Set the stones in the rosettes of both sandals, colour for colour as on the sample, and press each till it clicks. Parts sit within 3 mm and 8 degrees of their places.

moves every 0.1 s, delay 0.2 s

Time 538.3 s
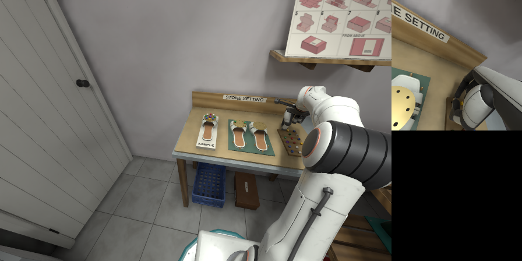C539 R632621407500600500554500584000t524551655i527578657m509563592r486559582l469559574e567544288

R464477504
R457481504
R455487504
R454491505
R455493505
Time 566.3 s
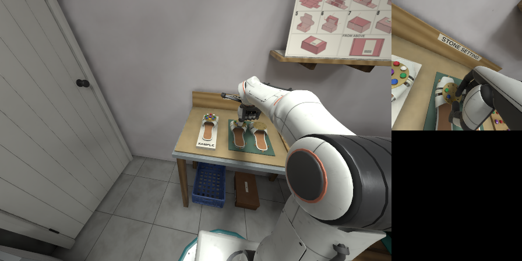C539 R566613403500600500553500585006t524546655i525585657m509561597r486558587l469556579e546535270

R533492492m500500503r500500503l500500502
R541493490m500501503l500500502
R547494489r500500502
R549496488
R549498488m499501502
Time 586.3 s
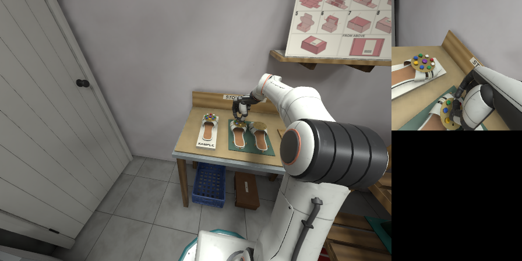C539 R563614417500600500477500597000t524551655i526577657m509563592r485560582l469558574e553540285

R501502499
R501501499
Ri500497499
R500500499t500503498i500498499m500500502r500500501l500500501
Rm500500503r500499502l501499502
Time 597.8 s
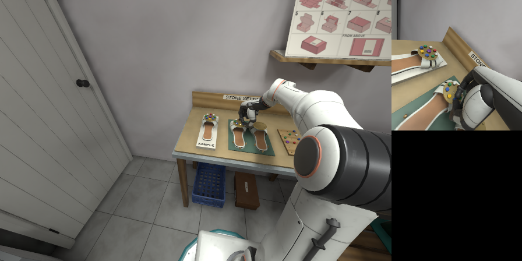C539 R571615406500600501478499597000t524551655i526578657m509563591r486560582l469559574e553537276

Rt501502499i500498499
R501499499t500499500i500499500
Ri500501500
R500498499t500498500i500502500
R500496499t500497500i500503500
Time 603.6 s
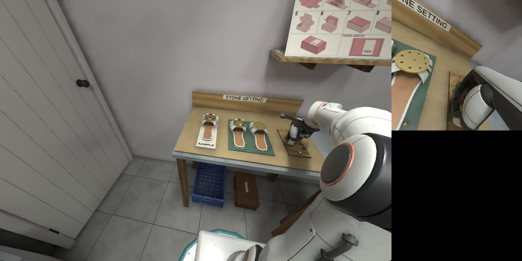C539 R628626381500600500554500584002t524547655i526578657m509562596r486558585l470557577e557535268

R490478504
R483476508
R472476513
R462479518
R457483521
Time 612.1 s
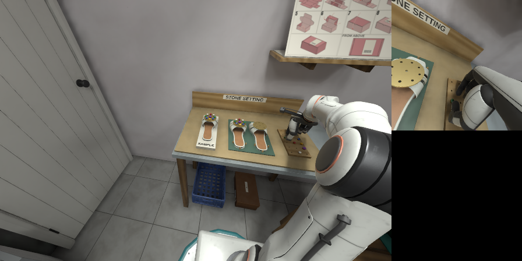C539 R631624389500600500553500585007t524547655i525588657m509562605r486557594l470555585e561538275

hold
hold
R499499500
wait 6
R499505500t500505500i501495500
R498510500
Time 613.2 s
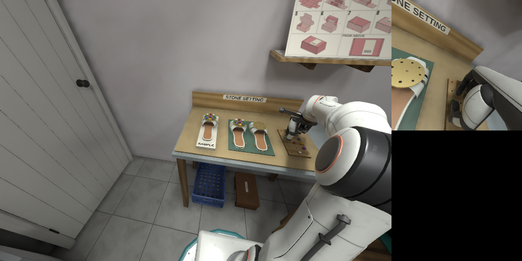C539 R630624390500600500553500585007t524547655i525588657m509562605r486557594l470555585e561538275

R498509500i500495500
Rt500503500i500494500
Rt500498500
R500499499i501494500
Ri501494499
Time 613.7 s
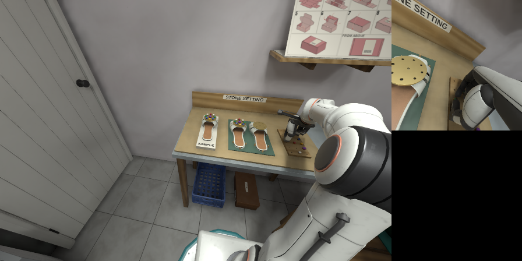C539 R630628390500600500553500585000t524551655i526581657m509562605r486557594l470555585e561538276

Rt500503499i500498499l500500499
Rt501506498i501497497m500500496r500500496l501501497
Ri500498498l501501496
Ri501496498m500500495r500500496l501501496
Rm500500495r500500496l501501496
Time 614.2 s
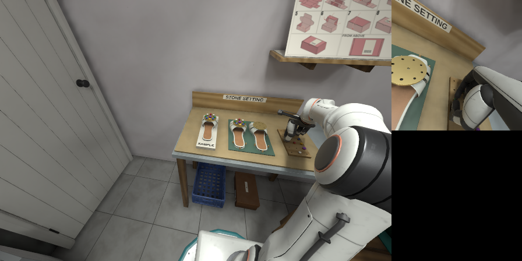C539 R630628390500600500553500585000t524550655i527577657m509562603r486557592l470556583e561538276

Rr500500496
R500497499m500500496r500501496l500501497
R500494499m500500496r500501496l500501497
R500491499
R499490499t500505498m500501496r499501497l500501497
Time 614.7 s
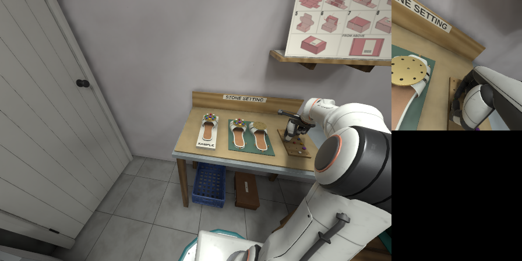C539 R630627390500600500553500585000t524550655i527577657m509562596r486557586l470557577e561538276

R499486500
R498481501
R494474502r500502499
R488471505
R477469512
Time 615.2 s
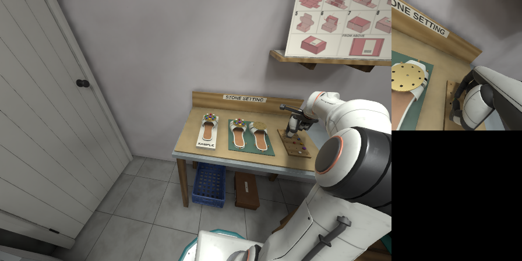C539 R629619390500600500553500585000t524550655i527577657m509563592r486558582l469559574e560537274

R467472518
R459482522
R457494522
R464503518500499500500
R474508513
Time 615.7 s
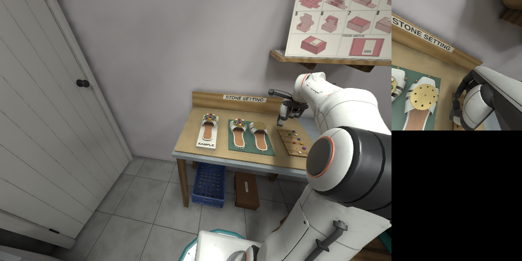C539 R616607398500600500554500584000t524550655i527577657m509563592r486560582l469559574e556537274

R485511507
R492510503
R497506500
R499503499
hold
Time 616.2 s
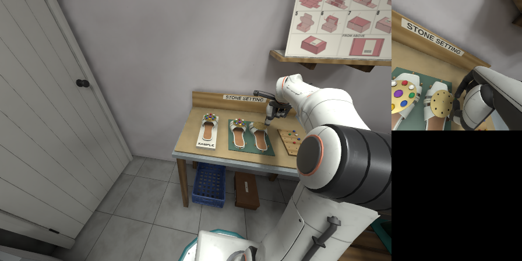C539 R603611404501600500553500585000t524550655i527577657m509563592r486560582l469559574e554537277

hold
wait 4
R500502499
R500505498
R500505498
R500502499
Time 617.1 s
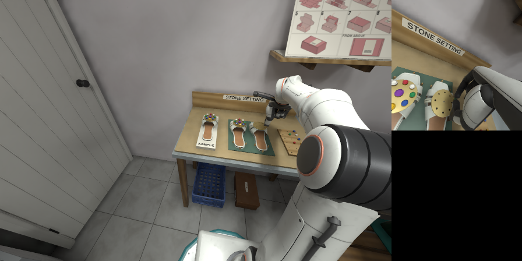C539 R603612404500600500553500585000t524550655i527577657m509563592r486560582l469559574e554537277

R500501499
R499502499
R499502499
R500501499
R500501499
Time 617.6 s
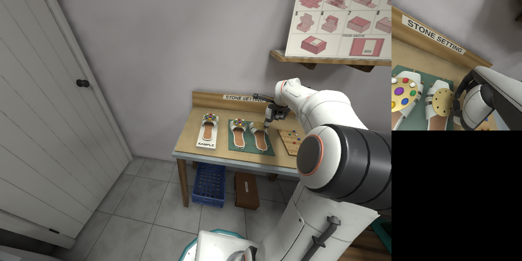C539 R603615404500600500553500585000t524550655i527577657m509563592r486560582l469559574e554537277

hold
hold
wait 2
Rt501503499i500498499
R500499499t499500500i500499500
R500498499t500499500i500501500
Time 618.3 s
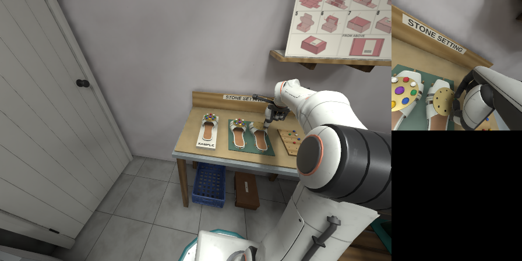C539 R603615404500600500553500585000t524550655i527577657m509563592r486560582l469559574e554537277

R500497499t500498500i500502500
R500496499t500497500i500503500
R501494499t501495500i499509500m500499506r500498505l500500503
R503491498t501497500m500500509r500498506l500500505
R506488498t501499500m500500509r500499504l500499505
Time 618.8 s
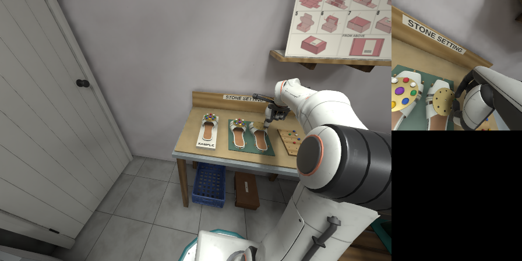C539 R603614404500600500553500585002t524548655i526580657m509563592r486560582l469559574e554537277

R513488496m500500508r500500503l501496505
R521489495m500499505r500500503l501497505
R532491493m500500503l501498504
R539494491m500500502r500500503
R546500489500501500500r500500503l500500502
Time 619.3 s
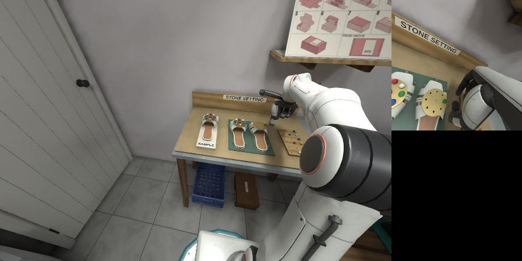C539 R610609403500600500553500585007t525546655i526587657m509562604r486558589l470555582e556537277

R548507489r500500503
R545516490
R540523491r500499502
R528525494
R516522496
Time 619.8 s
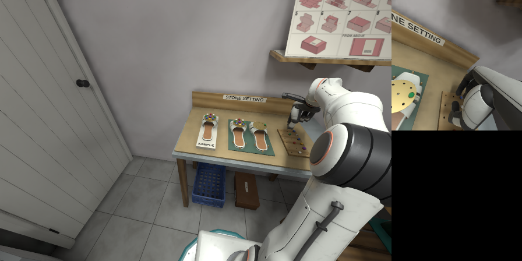C539 R634613398500600499553501585007t525546655i526587657m509562606r486558593l469555585e564540281

R507518497
R502512498
R499507499
R499504499
R500502499
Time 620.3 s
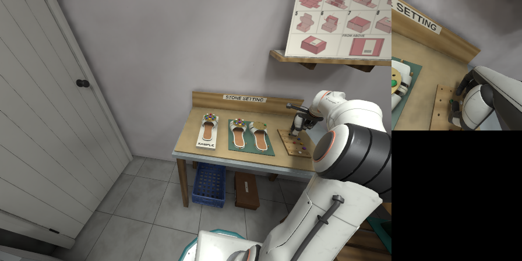C539 R641623397500600500553500585007t525546655i526587657m509562606r486557594l469555585e568542283

hold
hold
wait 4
R498505500t500505500i500495500
R497510501
R497509501t500505500i500495500
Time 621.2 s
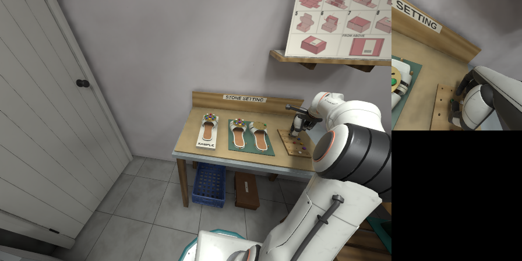C539 R641624397500600500553500584007t525546655i526587657m509562606r486557594l469555585e568542283

Rt500503500i501494500
Rt500498500
Ri501494500
Rt500500499i500499499
Rt500504498i500498498m500500498r500500498l501500499
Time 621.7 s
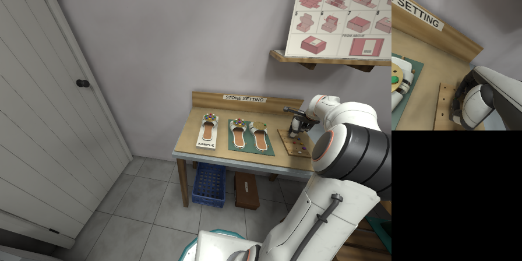C539 R640628397500600500554500584000t524551655i526579657m509562606r486557594l469555585e568543284

Rt500506498i500498498m500499495r500500496l501501496
Rt500504499r500500496
Rt501504499i500497499m500500495r500500496l501501496
Rm500500495r500500496l501501496
Rr500500496
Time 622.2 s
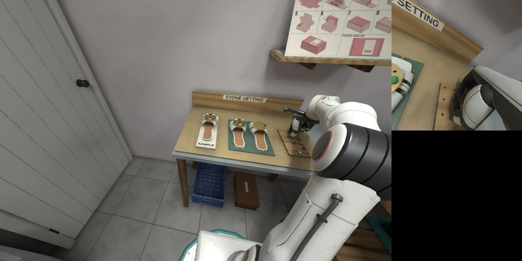C539 R640628397500600500553500584000t524550654i526577656m509561602r486557591l470556581e568543284

R499497499m500500496r500501496l500501497
R499494499m500500496r499501496l500501497
R500491500
R500489500m500501497r499501497l500501498
R498486499
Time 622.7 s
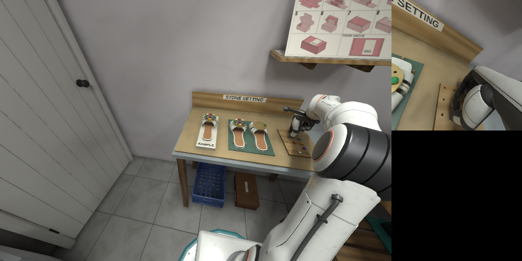C539 R640627397500600500554500584000t524551655i526577657m510562595r486557585l470558576e568542284

R496483499
R491479501m500501499r500502499
R484476502
R473475504
R463477506
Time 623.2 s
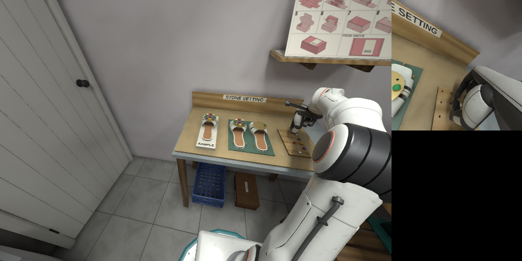C539 R639619398500600500554500584000t524551655i526577657m510563592r486558582l469559574e567542282

R456482508
R453487508
R453493508
R452497508500499501500
R453501507
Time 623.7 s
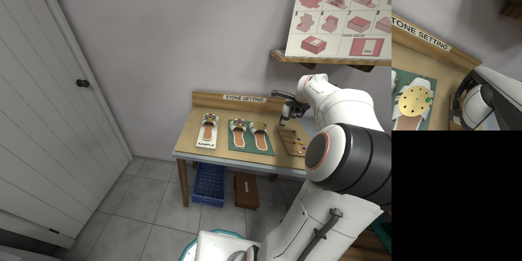C539 R619608401501600500554500584000t524551655i526577657m510563591r486560582l469559574e559538278

R455504507
R464507506
R474509504
R484508502
R491506500
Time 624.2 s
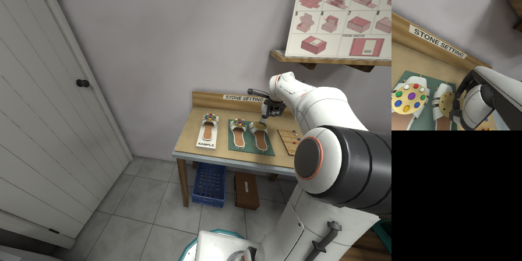C539 R595610405501600500553500585000t524551655i526577657m510563591r486560582l469559574e552536275

R496504500
R499503499
hold
hold
hold
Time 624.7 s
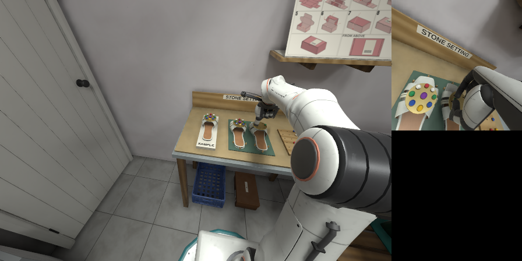C539 R589613406500600500553500585000t524551655i526577657m510563591r486560582l469559574e551536276

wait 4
R501499499
hold
R500499499
hold
hold
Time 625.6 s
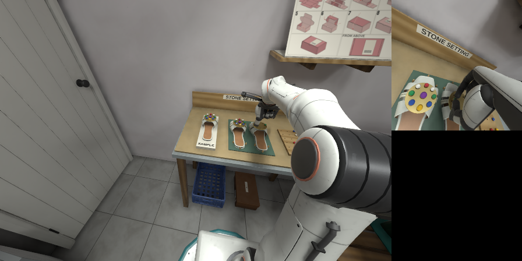C539 R590613406500600500553500585000t524551655i526577657m510563591r486560582l469559574e551536276

hold
R499501500
R498502500
R498502500
R499502499
R500502499
R501501499
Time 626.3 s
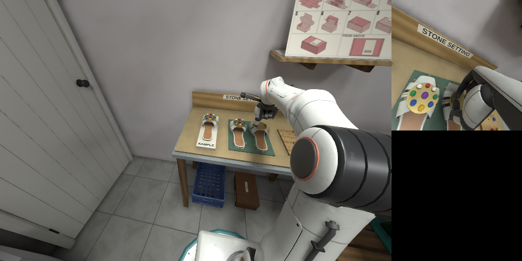C539 R589614406500600500553500585000t524551655i526577657m510563591r486560582l469559574e551536276

R501500499
R500500499t500504498
hold
hold
hold
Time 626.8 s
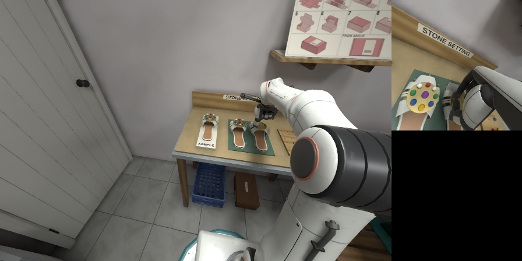C539 R589615406500600500553500585000t524551655i526577657m510563591r486560582l469559574e551536276

Rt500502499i500499499
Rt501500500i500499500
R500499499t500499500i500501500
R500498499t500498500i500502500
R500496499t500497500i500503500
R501493499t500494500i499508500m500500503r500499503l500499502
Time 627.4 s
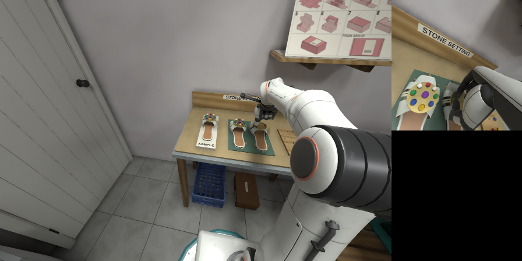C539 R589615406500600500553500585000t524550655i526578657m510563591r486560582l469559574e551536276

R504491498t500497500m500499508r500498506l501497504
R507490497t500499500m499498510r500499505l500499504
R514490496m499500508l500499502
R521490495t500501500m500499505r500500503l500500502
R532491493m500500503l501500502
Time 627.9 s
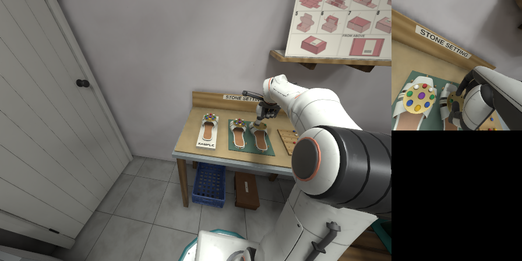C539 R591612406500600500553500585007t524546655i525586657m509562600r486558587l469557578e551536275

R539493492m500500503r500500503l501500502
R545495491r500500503l501500502
R547498490r500500503l500500502
R549500489r500500503l500500502
R548502489r500499502l500500502
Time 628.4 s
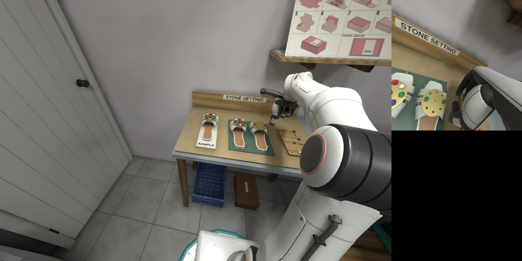C539 R611608402499600500553500585006t524546655i525586657m509562605r486558591l470556581e556537277

R547506490500501499500
R546509490l501499502
R545515490
R541520491
R530522493
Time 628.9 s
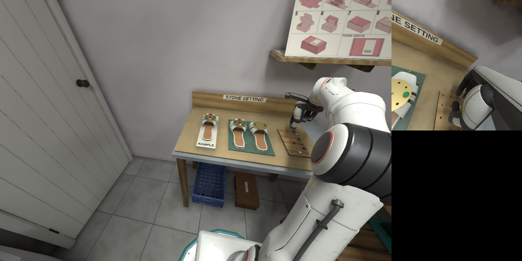C539 R637612397499600499553501585006t524546655i525586657m509562605r486557594l470556584e565541281

R518520495501501499500
R509515497
R503511499
R501507499
R499504499
